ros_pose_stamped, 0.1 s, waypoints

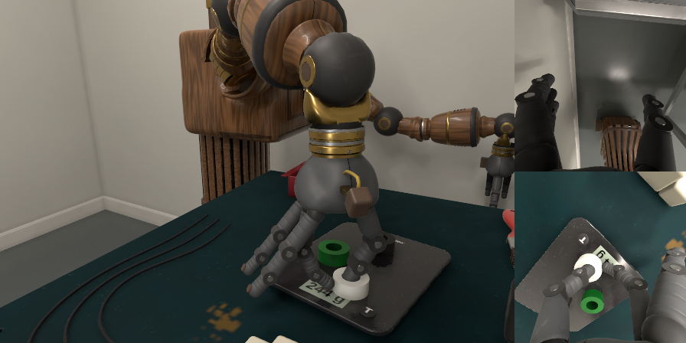R 562 -721 819, 6 -6 -100, -76 -65 0, 8, tips 0 -17 145, 23 98 133, 0 10 147, -23 100 132. L 699 237 605, 0 0 -100, 0 -100 0, 126, tips 0 76 145, 23 -74 147, 0 -74 147, -23 -74 147. Camera 710 -1102 1077, -53 79 -30, 84 55 -3
right_pose: {position: {x: 0.5624, y: -0.7212, z: 0.8195}, orientation: {x: 0.906, y: -0.420, z: 0.040, w: 0.016}}
right_gripper: {position: 0.0083}
right_thumb: {thumb_x: 0.0000, thumb_y: -0.0165, thumb_z: 0.1449}
right_index: {index_x: 0.0230, index_y: 0.0976, index_z: 0.1335}
right_middle: {middle_x: 0.0000, middle_y: 0.0095, middle_z: 0.1471}
right_ring: {ring_x: -0.0230, ring_y: 0.0999, ring_z: 0.1316}
left_pose: {position: {x: 0.6986, y: 0.2371, z: 0.6054}, orientation: {x: -1.000, y: 0.000, z: 0.000, w: 0.000}}
left_gripper: {position: 0.1261}
left_thumb: {thumb_x: 0.0000, thumb_y: 0.0758, thumb_z: 0.1449}
left_index: {index_x: 0.0230, index_y: -0.0741, index_z: 0.1465}
left_middle: {middle_x: 0.0000, middle_y: -0.0741, middle_z: 0.1465}
left_ring: {ring_x: -0.0230, ring_y: -0.0741, ring_z: 0.1465}

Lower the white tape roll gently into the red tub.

right_pose: {position: {x: 0.5625, y: -0.7212, z: 0.8186}, orientation: {x: 0.906, y: -0.420, z: 0.039, w: 0.017}}
right_gripper: {position: 0.0045}
right_thumb: {thumb_x: 0.0000, thumb_y: -0.0145, thumb_z: 0.1449}
right_index: {index_x: 0.0230, index_y: 0.1018, index_z: 0.1293}
right_middle: {middle_x: 0.0000, middle_y: 0.0065, middle_z: 0.1461}
right_ring: {ring_x: -0.0230, ring_y: 0.1036, ring_z: 0.1280}
left_pose: {position: {x: 0.6989, y: 0.2369, z: 0.6054}, orientation: {x: -1.000, y: 0.000, z: 0.000, w: 0.000}}
